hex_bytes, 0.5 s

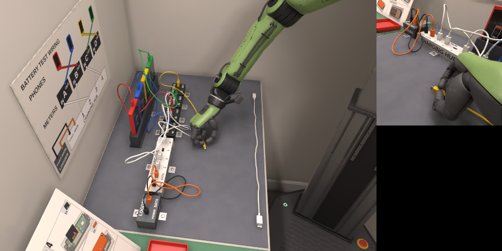R 57 817 681, 10 90 -43, -94 -6 -34, 0, tips 18 37 107, 19 57 107, 6 43 74, -10 40 66. Base. Camera 824, 0 73 69, 100 0 0

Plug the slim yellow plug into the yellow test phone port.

7E58678057D77FD83AFF08008008007F580D802800800800800800800800800800
